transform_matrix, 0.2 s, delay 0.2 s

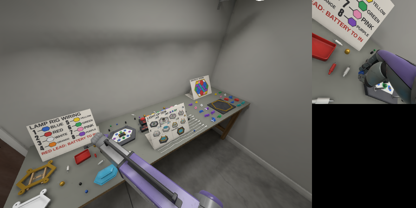R 626 464 943, -1 0 -100, 97 23 -1, 6, tips 15 36 122, 24 57 122, 6 58 123, -8 30 68, -17 31 60. Base. Camera 42 154 1703, 80 -17 -57, -21 -98 0
matrix: -0.231 0.973 -0.006 0.626 0.973 0.231 0.004 0.464 0.005 -0.005 -1.000 0.943; gripper: 0.006; thumb: 0.015 0.036 0.122; index: 0.024 0.057 0.122; middle: 0.006 0.058 0.123; ring: -0.008 0.030 0.068; little: -0.017 0.031 0.060
base: 0.000 0.000 0.000

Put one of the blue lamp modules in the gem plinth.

matrix: 0.089 0.996 -0.003 0.714 0.996 -0.089 0.000 0.412 -0.001 -0.003 -1.000 0.942; gripper: 0.000; thumb: 0.015 0.045 0.119; index: 0.023 0.055 0.121; middle: 0.006 0.053 0.121; ring: -0.008 0.030 0.066; little: -0.016 0.031 0.061
